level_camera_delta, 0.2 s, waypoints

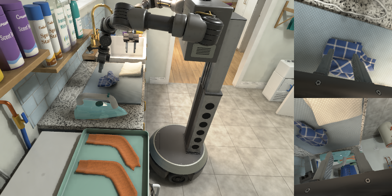R -96 487 1197, 0 74 -67, 100 0 -1, 44. L -281 553 1025, -23 97 0, -3 0 100, 40. Base. Camera 681, 3 61 80, 100 -5 0

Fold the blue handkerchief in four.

R500500500 L490515532500503504496 B500500500
